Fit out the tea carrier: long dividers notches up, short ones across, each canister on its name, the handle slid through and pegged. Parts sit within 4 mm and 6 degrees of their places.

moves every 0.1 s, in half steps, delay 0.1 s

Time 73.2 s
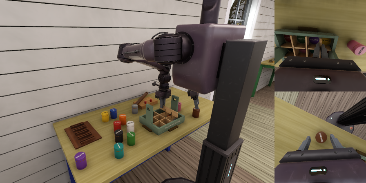C522 R607624490528595487459500409068e638522537 L545627492500600500581500559005e486528460

hold
hold
R499500497
R497500497
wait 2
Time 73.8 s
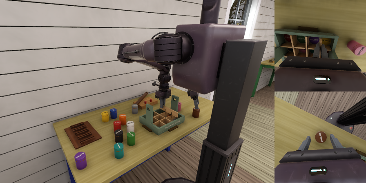C522 R607624490528595487460500409068e638522537 L545627492500600500580500559005e486528460

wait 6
L501502498
L501508498
L499512497
L499512497
L499510497
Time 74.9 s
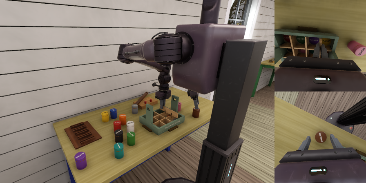C522 R607624490528595487460500409068e638522537 L545628492500600500581500559005e487529460

L501512498
L501512498
L501510498
L501512498
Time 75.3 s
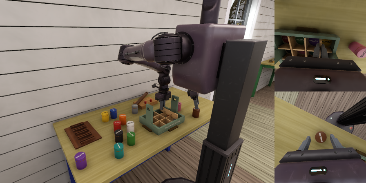C522 R607624490528595487460500409068e638522537 L545631492500600500580500559005e487530460

L501512498
L501512498
L499512497
L499512497
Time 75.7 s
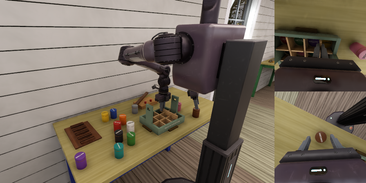C522 R607624490528595487460500409068e638522537 L545633492500600500581500559005e488532460

L501512498
L501512498
L501512498
L501512498
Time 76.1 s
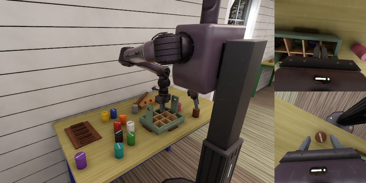C522 R607624490528595487460500409068e638522537 L545636492500600500581500559005e488533460

L501512498
L501510498
L501506498
hold
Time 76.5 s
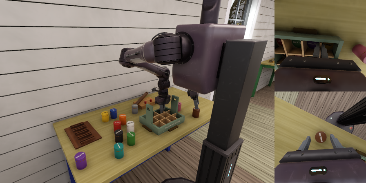C522 R607624490528595487460500409068e638522537 L545638492500600500580500559005e488534460

hold
R499510497 L501502498
R500520496 L501500498
R501526496
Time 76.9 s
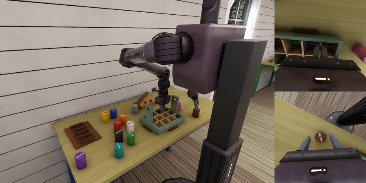C522 R606625489528595487460500409068e637523537 L545638492500600500581500559005e489534460

R501528498
R499530497
R501526498
R501516498
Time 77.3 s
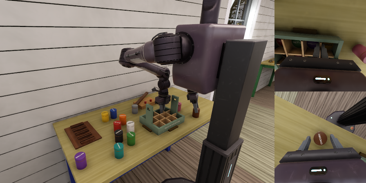C522 R607632489528595487460500409068e635526537 L545638492500600500581500559005e489534460

hold
hold
R501500498500500500473
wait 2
R499500497
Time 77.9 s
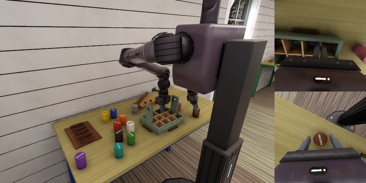C522 R607633489528595487460500409068e635527537 L545638492500600500581500559005e489534460

hold
hold
R501496498 L499500497500500500510
R497478497500500500494e495484502
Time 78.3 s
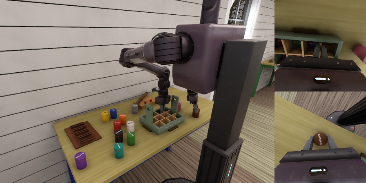C522 R607633489528595487460500409046e635528537 L545638492500600500581500559005e489534460

R492458493 L499494497
R481448488500496500500 L499468497
R470446484500494500500 L491444495500498500500
R459450478501494498500 L459448484501488498500
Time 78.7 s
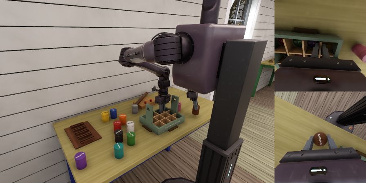C522 R604625488528595487461499408046e634523538 L545635492500600500581500559015e488533460

R448454474501492498500e416470513 L425464473499476497540
R439458470500490500500e398456508 L404480465498470495540
R438464467500490500500e397454499 L399488461498468495539
R438468467500492500500e398452486 L404492454497466497500
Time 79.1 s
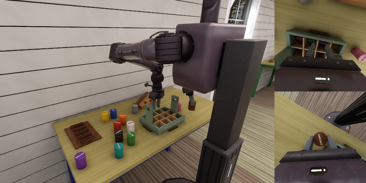C522 R594614483529595490466500406046e616517540 L531626487502600500570499571043e474527450

R437466469500492500500e409460480 L411490447497464497500
R438468467500490500500e419466477 L421492431498466495500
R436468467499490502500e422454468 L434492417498466495500
R435468469500490500500e429460466 L451492404497466497500
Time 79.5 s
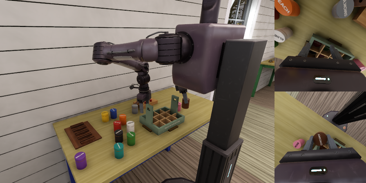C522 R580607476530595492473500404046e595508535 L511624475506600499549498587068e459524429

R437472469500490500500e439478468 L464492398499466497500
R439482470499490502500e444490468 L467492397499466497500
R439496470499490502500 L467492397497468497500
R453522478500492500500 L467492397498468495500
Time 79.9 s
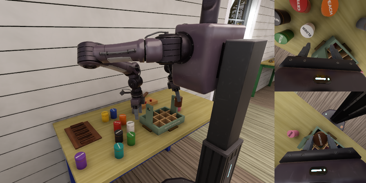C522 R565601469530595494481500402046e581502528 L502622453509600500525498597068e453522401

R472546485500496500500 L467492395498468495500
R487560491 L469494396497468497500
R495562496 L473498404497468497500
R500554500 L481516433497478497500
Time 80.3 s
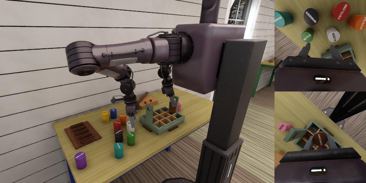C522 R557609465531595495484500401046e571508522 L494620430513599501500498600068e459520368

R502544501e491520496 L490532464498490499500
R501526503 L497526486
L500510496500498500500
hold
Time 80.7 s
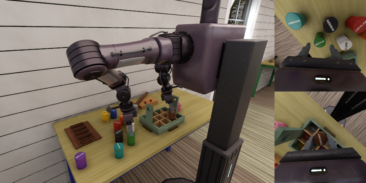C522 R557619465531595495484500401046e569513521 L492624420514599502490500599068e465519357

hold
hold
hold
hold
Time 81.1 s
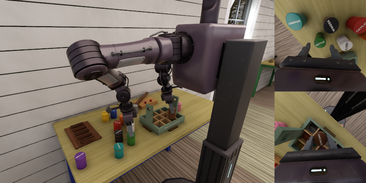C522 R557619465530595495484500401046e569513521 L491624420514599502489500599068e466519356

hold
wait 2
R504500500 L504500501
hold
R504500501
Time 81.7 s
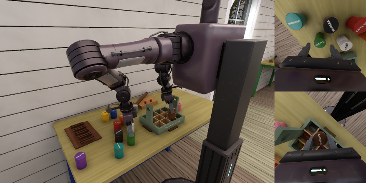C522 R557619465531595495484500401046e569513521 L491624420514599502489500599068e465519357

hold
hold
hold
R503508499
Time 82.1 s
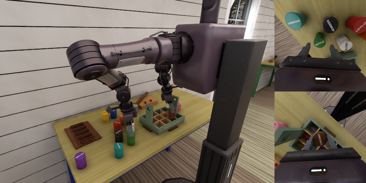C522 R557619465531595495484500401046e569513521 L492624420514599502489500599068e465519357

R501516496
R501520496
R503520499
R502526501
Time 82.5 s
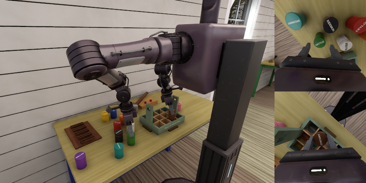C522 R557622465531595495484500401046e569515520 L492624420514599502489500599068e465519357

R502532501
R503532499 L502500501
R503530499
R503518499
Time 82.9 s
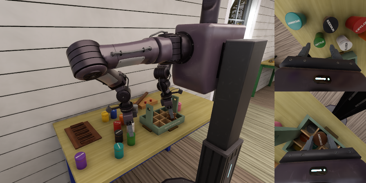C522 R557629465531595495484500401046e568519519 L492624420514599502489500599068e465519357

R502506501
hold
hold
R503500499500498500510 L503514497499500502500
R503500499500498500508 L503530493
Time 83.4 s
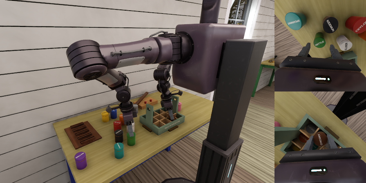C522 R557630465531595495484500401046e567521519 L492624420514599502489500599068e465519357

L502538494
L503536499
L503522499
hold
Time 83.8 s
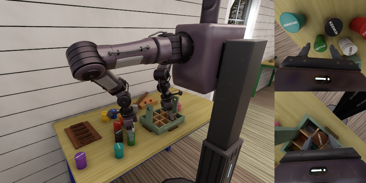C522 R557630465531595495485500401054e567521519 L492632420513599502489500599068e463521361

hold
L502500501500500500473
hold
hold
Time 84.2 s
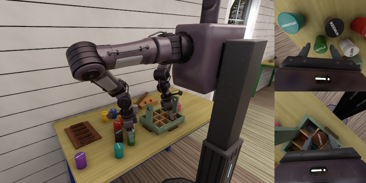C522 R557630465531595495485500401054e567521519 L492633420514599501489500599068e463521361

hold
hold
hold
R502496501 L503498499
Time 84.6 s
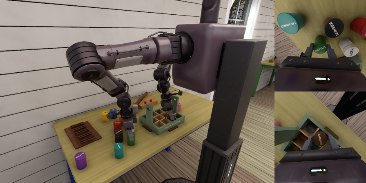C522 R557630465531595495485500401054e567521519 L492633420514599501489500599045e463521361

R499470502 L503482499500500500494
R496446505499498502500e509456510 L504466501
R487450518499486504500 L504460501
R476466534496472505500 L505458504
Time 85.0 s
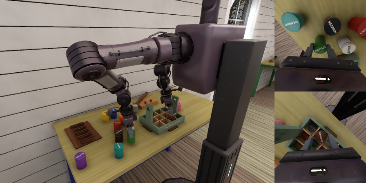C522 R556622466530595496487499401054e568516520 L492628420514599502489500599045e464520359

R466478543496466505500 L506454513
R462484548495466507500 L509452521
R462486548495464507500 L513456528
R462488548495464507500 L516466536
